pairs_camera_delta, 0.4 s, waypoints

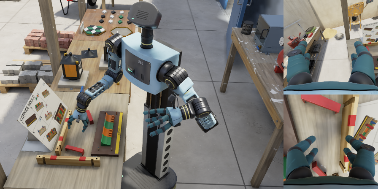R -411 206 1761, -31 81 49, -95 -26 -17, 73, tips 19 -45 131, 19 44 131, -19 44 131, -19 -44 131. L 31 116 1134, -96 28 -2, -12 -32 94, 112, tips 19 66 131, 19 -66 131, -19 -66 131, -19 66 131. Base. Camera 1368, 3 -79 -62

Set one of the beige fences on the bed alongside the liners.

R: position x=-94 y=-1 z=+23 rotation rx=+6.6 ry=-0.1 rz=+2.2 grip=+1 thumb thumb_x=+0 thumb_y=+0 thumb_z=+0 index index_x=+0 index_y=+0 index_z=+0 middle middle_x=+0 middle_y=+0 middle_z=+0 ring ring_x=+0 ring_y=+0 ring_z=+0 | L: position x=-1 y=+0 z=+0 rotation rx=-0.1 ry=+0.0 rz=+0.0 | base forward=+0 left=+0 turn_left=+0.0
